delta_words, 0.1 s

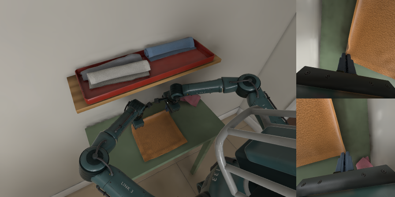R 102 791 624, -12 96 25, -43 -28 86, 3. L -84 793 527, -13 96 24, 42 27 -86, 3. Base. Camera 836, -1 75 67, 100 1 0

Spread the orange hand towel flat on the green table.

R left 7 down 15 away 13 tipnear 3 tipright 2 open 1 L left 7 down 16 away 13 tipnear 3 tipright 2 open 1 B500500500
